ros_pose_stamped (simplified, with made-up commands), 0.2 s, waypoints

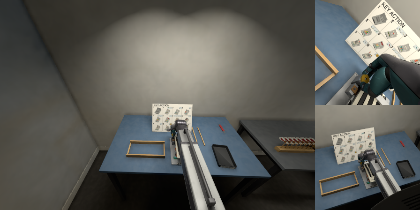R 700 49 114, -9 -3 -100, 98 18 -9, 19, tips 15 28 122, 25 61 123, 6 63 123, -8 28 65, -17 30 56. Base. Camera 42 174 872, 83 2 -56, 3 -100 0
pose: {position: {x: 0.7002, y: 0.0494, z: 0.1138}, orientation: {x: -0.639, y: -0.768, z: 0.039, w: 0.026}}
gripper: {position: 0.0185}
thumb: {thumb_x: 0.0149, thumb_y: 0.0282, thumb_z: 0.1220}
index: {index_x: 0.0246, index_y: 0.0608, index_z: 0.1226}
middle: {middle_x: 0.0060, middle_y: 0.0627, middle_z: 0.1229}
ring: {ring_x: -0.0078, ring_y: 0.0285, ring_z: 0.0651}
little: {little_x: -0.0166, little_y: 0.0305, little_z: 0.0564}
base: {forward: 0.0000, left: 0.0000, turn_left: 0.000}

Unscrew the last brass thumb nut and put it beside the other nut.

pose: {position: {x: 0.7000, y: 0.0489, z: 0.1138}, orientation: {x: -0.445, y: -0.894, z: 0.037, w: 0.021}}
gripper: {position: 0.0037}
thumb: {thumb_x: 0.0168, thumb_y: 0.0502, thumb_z: 0.1138}
index: {index_x: 0.0223, index_y: 0.0498, index_z: 0.1197}
middle: {middle_x: 0.0056, middle_y: 0.0520, middle_z: 0.1186}
ring: {ring_x: -0.0080, ring_y: 0.0289, ring_z: 0.0646}
little: {little_x: -0.0161, little_y: 0.0305, little_z: 0.0569}
base: {forward: 0.0000, left: -0.0001, turn_left: 0.000}
